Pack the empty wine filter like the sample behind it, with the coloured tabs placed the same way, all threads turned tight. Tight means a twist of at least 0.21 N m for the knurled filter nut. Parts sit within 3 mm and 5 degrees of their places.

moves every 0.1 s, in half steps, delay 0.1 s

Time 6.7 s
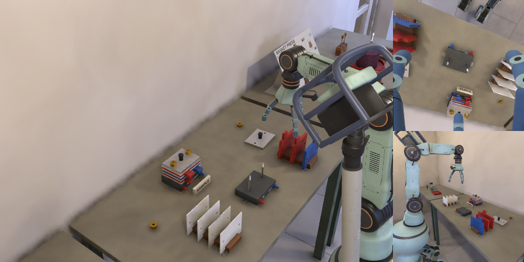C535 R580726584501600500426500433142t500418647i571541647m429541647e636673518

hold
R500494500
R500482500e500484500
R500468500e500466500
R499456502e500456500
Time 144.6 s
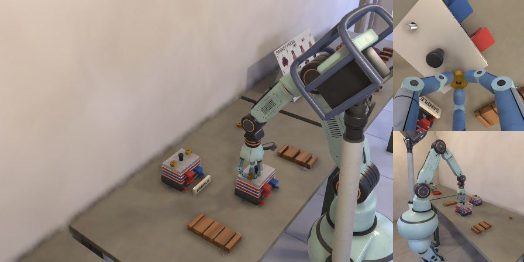C535 R551787582500600500451500413021t500483646i517508646m483511646e594657546

R500500500500620500500t500503499i492499497m506494497
R500500500499620499500
R500502500497618500500
R500502500499616501500
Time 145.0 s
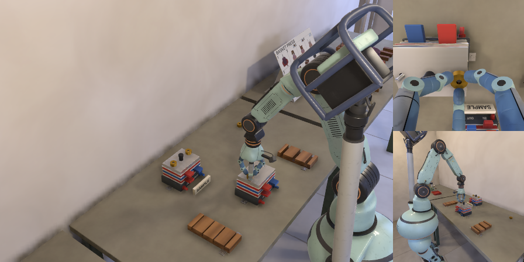C535 R551786582500600500404500474021t500483646i516509646m483510646e594657546

R500502500500618500500
R500502500500618500500
R500502500499618501500
R501502501499618501500
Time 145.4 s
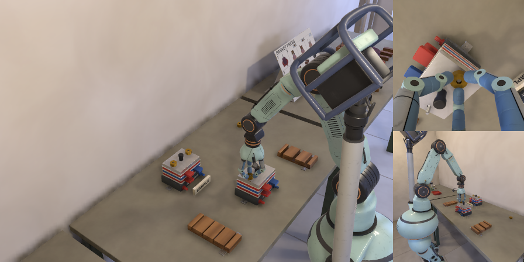C535 R550786582500600500426500567020t500483646i516508646m484510646e594657546

R501502501499618499500
R500502500499620499500t500504498i493500498m504496498
R500504500499620501500t500504498i494497498m504498498
R500504500499618501500t500504498m505498498
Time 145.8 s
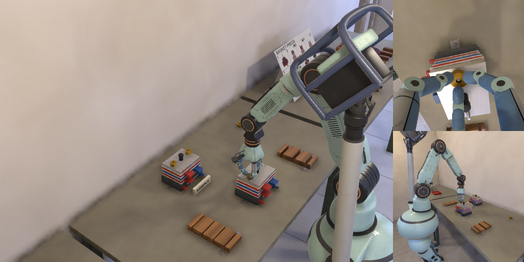C535 R550786582500600500495500600017t500484646i515508645m485508645e594657546

R501504499500618500500t500504499i493497497m506497498
R500506500499618499500t500504499i491497496m507496497
R500506500497616500500t500504499i490496496
R500506500500618500500m508495496
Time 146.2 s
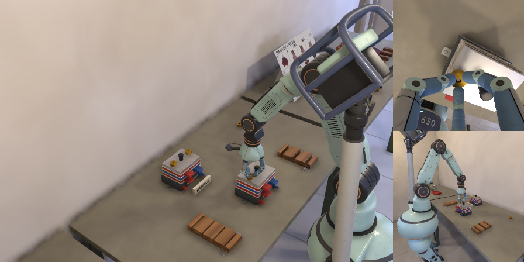C535 R550786582500600500574500567014t500487644i515507645m486508645e594657546

R500506500500620500500
R500506500500620500500
R500506500499610501500
R500506500499568501500
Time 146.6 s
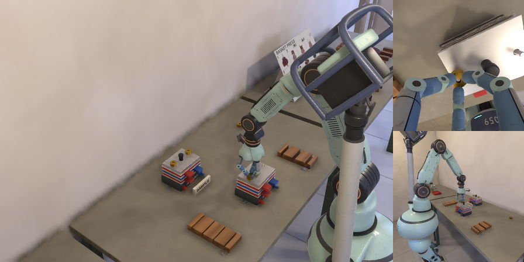C535 R550786582500600500599500484014t500487645i514507646m486508645e594657546

R500506500499524499500
hold
hold
R500504500500496500500
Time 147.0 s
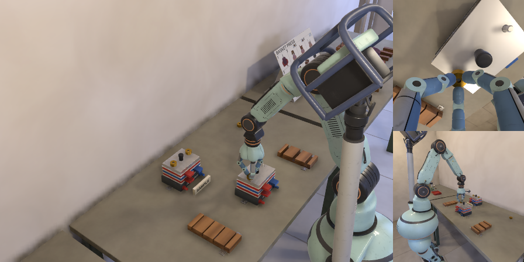C535 R550786582500600500589500455014t500487645i514507646m486508645e594657546

R500502500500486500500t500500499i494498497m505497497
R499500499500448500500t500494501i501502500m499501500
R499498499500406500500t500490502i506505501m495504501
R499498499500388500500t500490502i507505501m493505502
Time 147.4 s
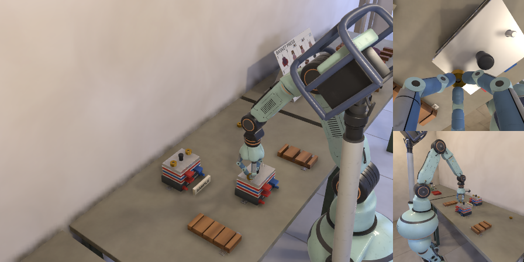C535 R550786582500600500596500471015t500486645i514508645m486507645e594657546

R500498500500386500500m495503501
R500500500501386499500t500498500i503501500
R500500500501388499500i501500500
R501500499500386500500
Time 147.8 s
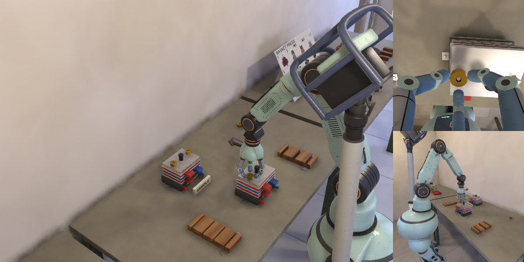C535 R550786582500600500585500553031t500476646i520512646m480512646e594657545

R501500499500386500500
R501500499500386500500
R500500500500386500500
R501500501500386500500
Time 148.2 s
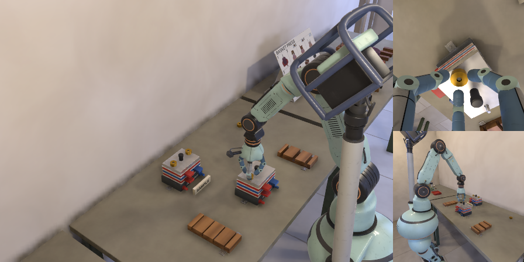C535 R550786582500600500505500600032t500476646i521512646m480512646e595657545

R501502501501386499500
R500502500501386499500
R500500500500386500500
R501500501500386500500
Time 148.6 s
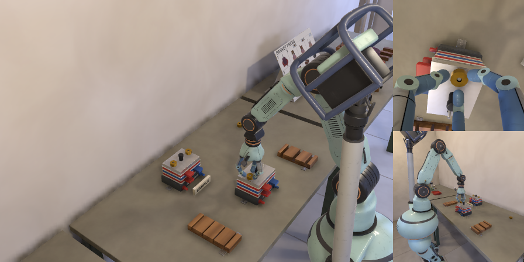C535 R550786582500600500435500576032t500476646i521512646m480512646e594657545

R501500501501386499500
R500502500501386499500
R500502500500386500500
R500504500500386500500
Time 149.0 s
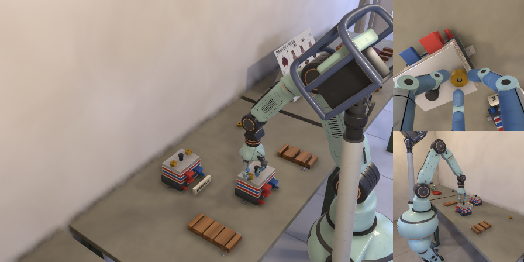C535 R551786582500600500400500501032t500476646i521512646m480512646e594657546

R500506500501394499500
R500504500501434499500
R500500500500476500500
hold
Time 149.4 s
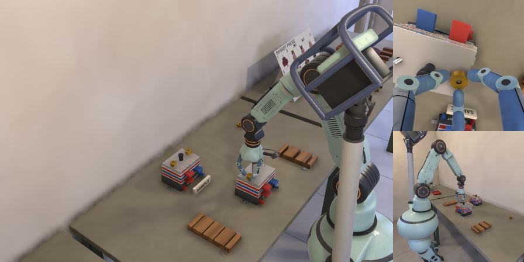C535 R551787582500600500424500435032t500476646i521512646m480512646e594657546

hold
R500500500500504500500t500504500i496498500m504498500
R500500500500514500500
R500500500500552500500t500504500i496498500m504498500
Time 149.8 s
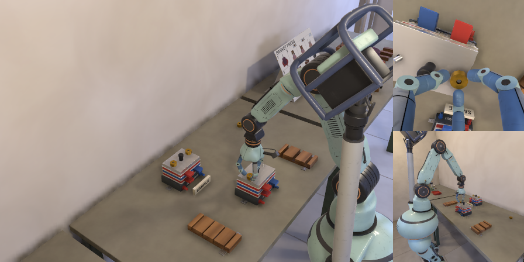C535 R551787582500600500424500435028t500478646i519511646m481511646e594657546

R500500500500592500500t500504500i496498500m501499500
R500502500499612501500t500504500i500501500m499500500
R500502500499614501500t500504500i500501500
R500502500500614500500t500501500i496499499m503497499
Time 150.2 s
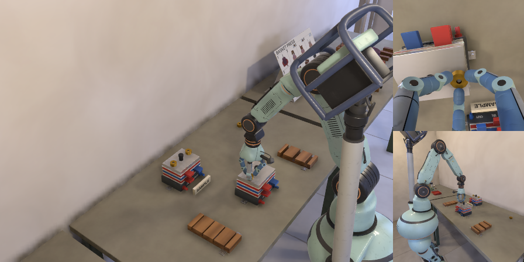C535 R551787582500600500400500498023t500482647i518509647m482511647e594657546

R499502499500614500500t500503498i490496496m508495496
R499500499499614501500t500504498
R500500500499614501500t500504498m507496497
R500502500499614501500
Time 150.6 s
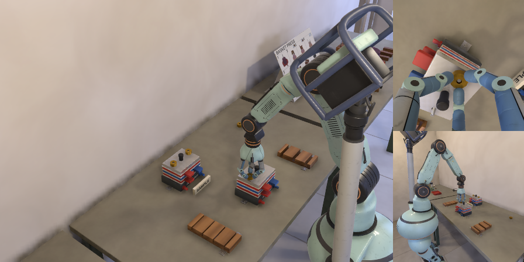C535 R550786582500600500425500567020t500483646i516508646m484510645e594657546

R500504500499616499500t500503499i494498498m505496498
R500504500499614499500t500503498i493498497m506495497
R501504499499614501500t500504498i492497497m506494497
R501504499499614501500t500504498i491497496m507493496
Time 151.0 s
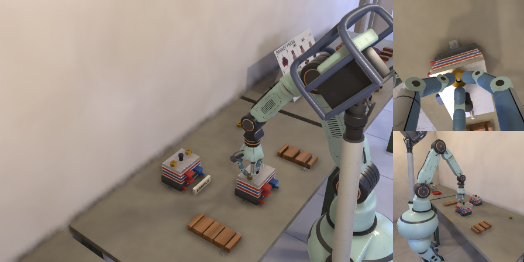C535 R550786582500600500502500600015t500486645i514506645m487510645e594657546

R499504499500614500500
R499504499499614499500
R499504499499614501500
R500504500499614501500
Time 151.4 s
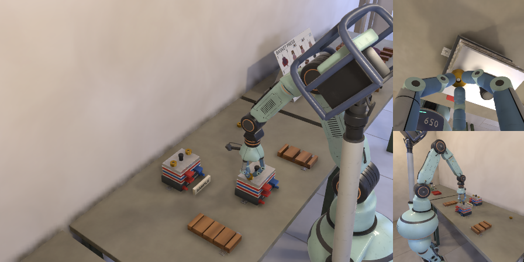C535 R550786582500600500577500564015t500486645i515506645m487510645e594657546

R500504500499614501500
R499504501500614500500
R499504501500606500500
R499504501500566500500
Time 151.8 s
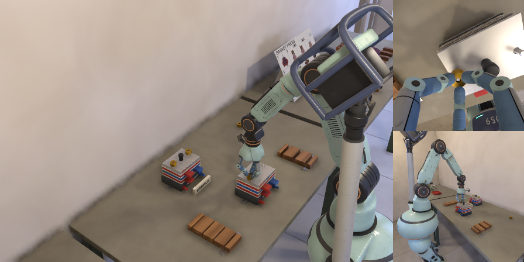C535 R550786582500600500596500473015t500486645i514505645m487510645e594657546

R499504501500524500500
hold
hold
R499502501500496500500m507494496
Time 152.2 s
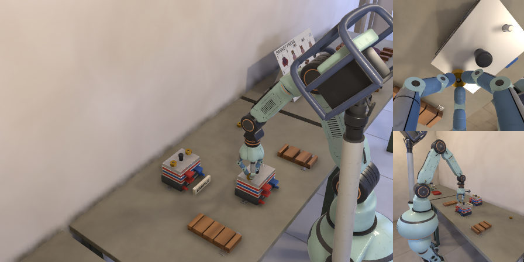C535 R550786582500600500589500454015t500486645i515505645m487510645e594657546

R499500501500486500500t500501499i494500498m504496498
R499498501500446500500t500495501i501504500m497499500
R499496499500404500500t500490502i506506502m493502502
R499496499500386500500i507505501m493504501
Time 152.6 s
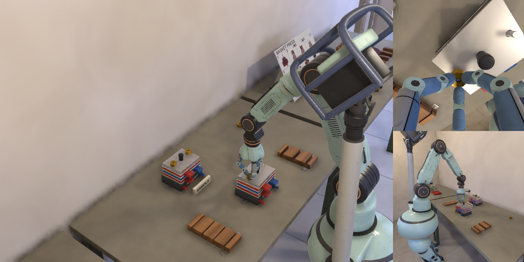C535 R550786582500600500598500481017t500484645i514508645m485509645e594657546

R500500500500382500500i506503501m495503501
R500500500500382500500
R501500499500382500500i501500500
R501500499500382500500
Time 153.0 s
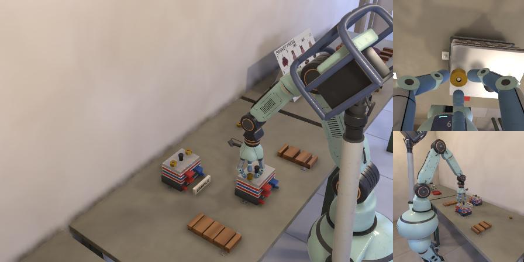C535 R550786582500600500583500556032t500476647i521512646m479512646e594657546

R501500499500382500500
R500500500501382501500
R501502501501382501500
R503502500501380499500
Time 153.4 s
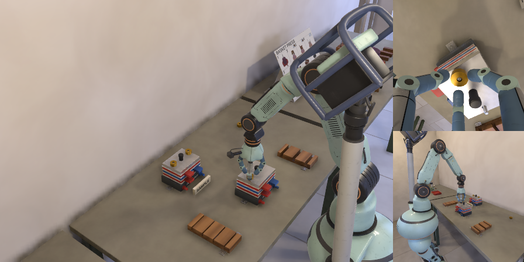C535 R550786582500600500509500600032t500476647i521512646m479512646e594657545

R503500500501380499500
R500500500501382499500
R500500500501382499500
R500500500500382500500
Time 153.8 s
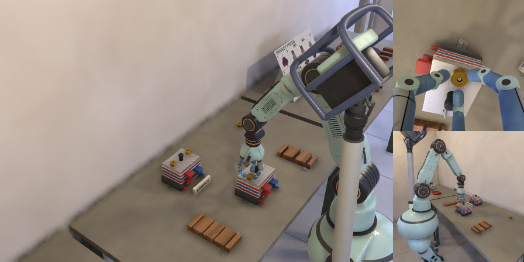C535 R551786582500600500420500560032t500476647i521512646m479512646e595657545

R501500501500382500500
R500500503501382499500
R499500501501382499500
R500500500501380499500
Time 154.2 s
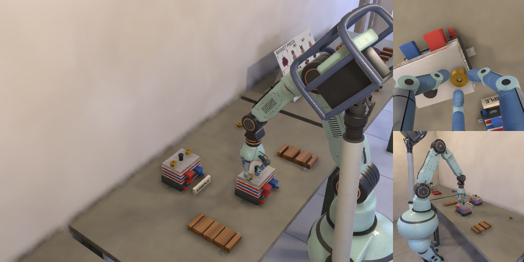C535 R551786582500600500401500488032t500476647i521512646m479512646e595657546

R500500500500382500500
R499500501500382500500
R499500501501380499500
R500504500501380499500
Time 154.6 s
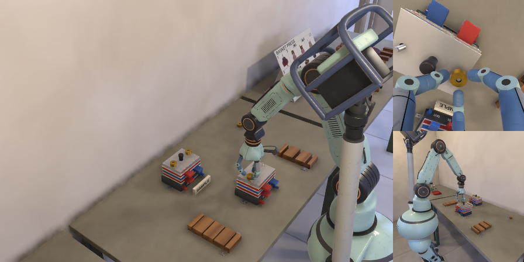C535 R550786582500600499447499415032t500476647i521512646m479512646e594657546

R499508499500382500500
R497512500500382500500
R499514501501390501500
R500510500501430501500
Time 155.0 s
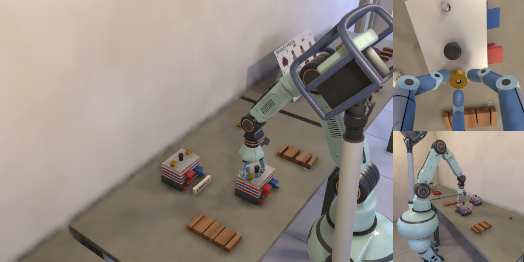C535 R550788582500600500544499410032t500476647i521512646m479512646e593658547

hold
R500500500500496500500
R500500500
hold
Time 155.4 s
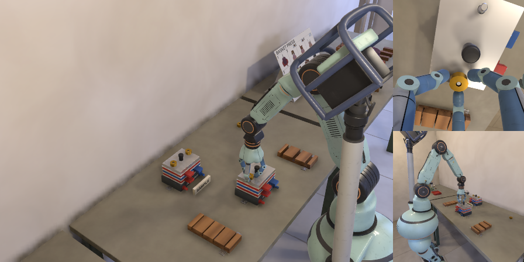C535 R550789582500600500561500421032t500476647i521512646m479512646e593658547

Rt500505500i496498500m504498500
hold
Rt500505500i496498500m504498500
Ri500501500m500501500
Rt500510495i487493493m513493493
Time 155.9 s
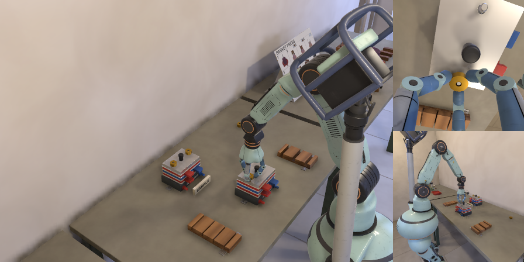C535 R550789582500600500561500421026t500480647i519511647m481511647e593658547

Rt500520489i475485484m525485484
Rt500527483i467480474m533480474
Rt500526484i468481476m532481476
R500498500500504500500m531481476
R500498500500524500500
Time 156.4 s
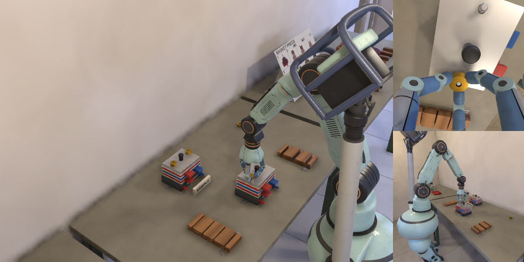C535 R550789582500600500561500421021t500483646i516510645m484510645e593658547

R500498500500544500500t500520489i475484483m525484483
R501498501500552500500t500518491i477486486m521484486
R501498501500554500500t500521488i473486482m523481483
R503498500500556500500t500523486i470485479m526479480
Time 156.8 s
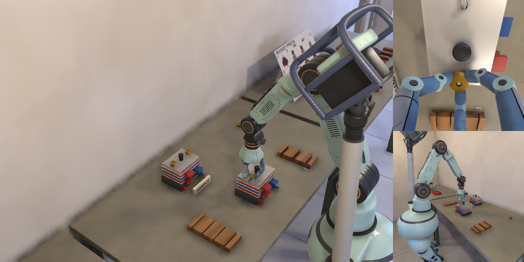C535 R550789582500600500533500405021t500482646i518508646m485512645e593658547

R503498500500558500500t500526484i467483475m528478476
R503498500500556500500i467484476m528477477
R503498500499556501500m527477477
R503498500499556501500
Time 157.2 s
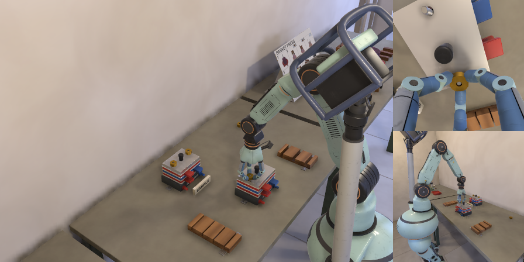C535 R550789582500600500491500400021t500483646i518508646m486512645e593658547

R503498500499552499500
R503498500499532499500i466485475m526475477
R503498500500512500500
Ri465486475m524474477
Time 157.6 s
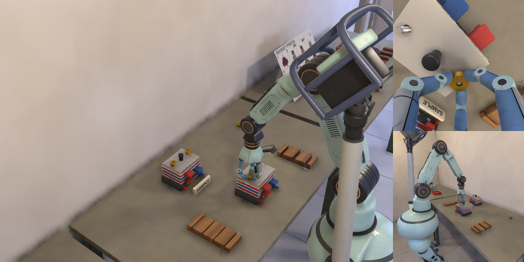C535 R550789582500600500462500407021t500483646i518507646m487513645e592658547

hold
R504498499500504500500
R504498499500516500500i465487475m524473477
R504498499499528501500
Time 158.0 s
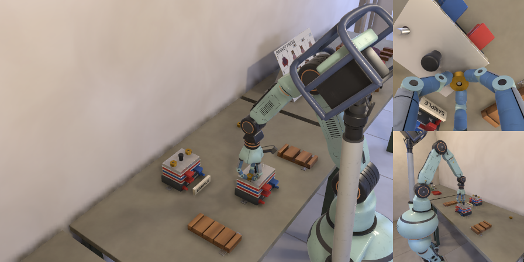C535 R550789582500600500462500408021t500483646i518508646m487512645e593658547

R503498500499532501500
R503498500499534499500t501526484i465487475m524472477
R504498499499534499500
R504498499500534500500
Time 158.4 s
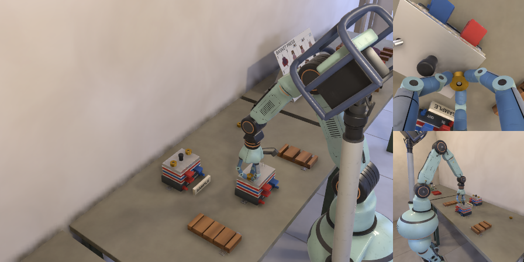C535 R550789582500600500440500420021t500482646i518508646m486512645e592658547

R504498499500534500500t501526484i464488475m523471476
R504498499500532500500
R504498499500520500500
R503498500500508500500
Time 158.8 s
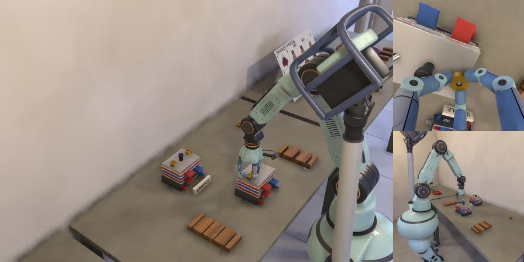C535 R550789582500600500424500435021t500483646i518508646m486512645e593658547

Rt501526484i464489475m523470476
hold
Rt501520489i473488483m521477482
R504496499t500507497i489497496m507492496
R504494499t500499500i501500500m499501500
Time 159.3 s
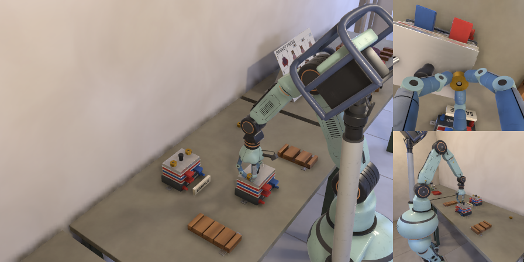C535 R550789582500600500423500436021t500482646i518508646m486512645e593658547

R504480499499500501500t500497500i502502500m497501500
R501466499499498501500t500496500i504502500m496501500
R501460499500496500500
R500464500t500496500i502502500m497500500
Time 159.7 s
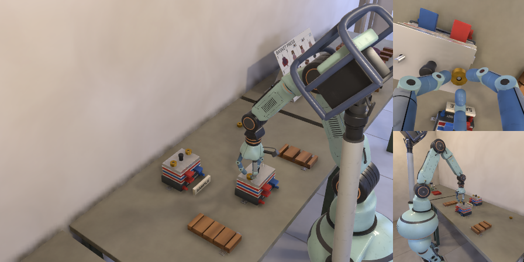C535 R551784582499600500424499435029t500478646i521510646m482514646e595656545

R500478500500496500500m497499500
R500492500t500497500i500502500m497499500
hold
hold
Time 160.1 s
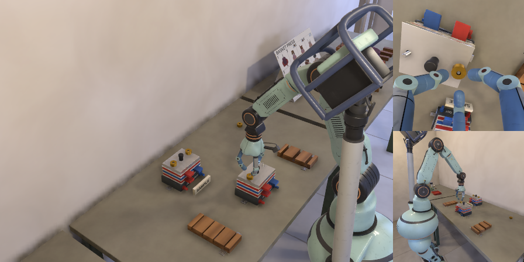C535 R551780582499600500425500434035t500474646i522512646m479513646e598655543

R492488494501506501500t500493500i506504500m493503500
R482472484503512503500t500490500i509506500m490505500
R464460465501518504500
R446456447500526503500
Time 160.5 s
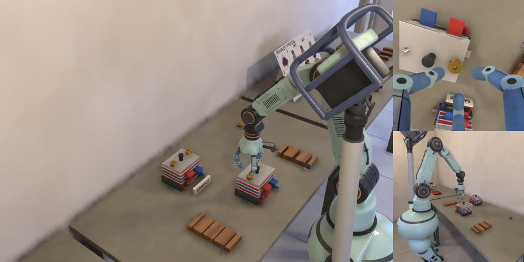C535 R546774578498600501420499440052t500465646i529517646m470517646e600653539

R436466439499530501500
R436480442497530500500
R450498457496524496500
R468510472496518496500
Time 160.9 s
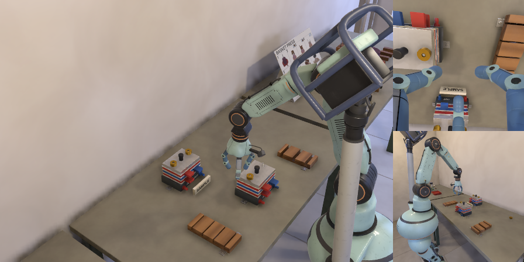C535 R534769567498600502410499457056t500464646i531518646m469518646e598653536

R485510487497510497500
hold
hold
hold
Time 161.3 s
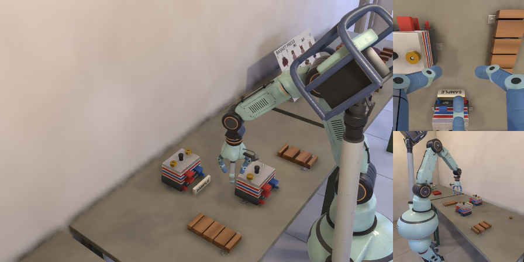C535 R532771565501600500407501463056t500464646i531518646m469518646e594654536

B500499500
B500497500
B500493500
B500489500
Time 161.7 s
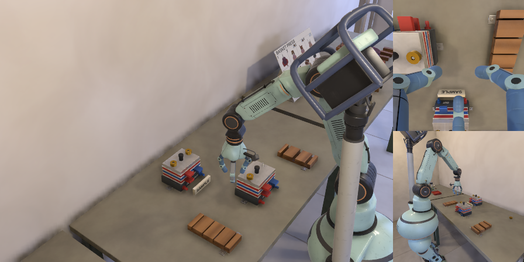C535 R532771566501600500407501462056t500464646i531518646m469518646e595654538

B500486500
B500483500
B500480500
B500477500
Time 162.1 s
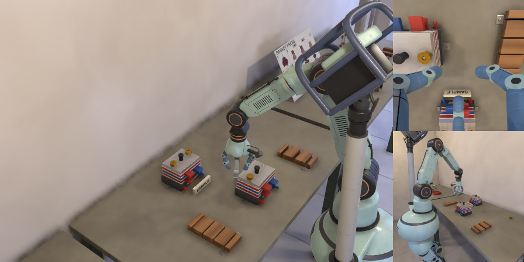C535 R536771571501600500407501462056t500464646i531518646m469518646e598654541

B500474500
B500471500
B500469500
B500467499
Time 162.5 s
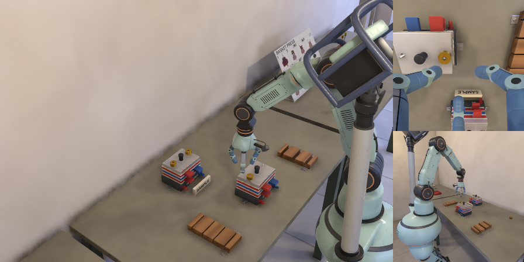C535 R545771581501600500407501462056t500464646i531518646m469518646e607654553

B500465499
B500464500
B500463500
B500462500
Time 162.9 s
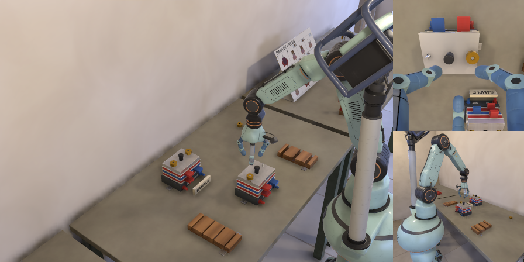C535 R553771592501600500407501463056t500464646i531518646m469518646e614654562

B500461500
B500461500
B500462500
B500463500
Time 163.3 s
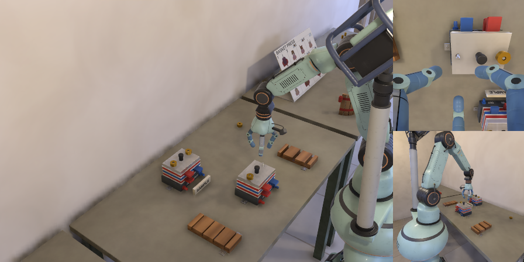C535 R564771606501600500407501463056t500464646i531518646m469518646e625654575

B500463500
B500464499
B500466499
B500468500
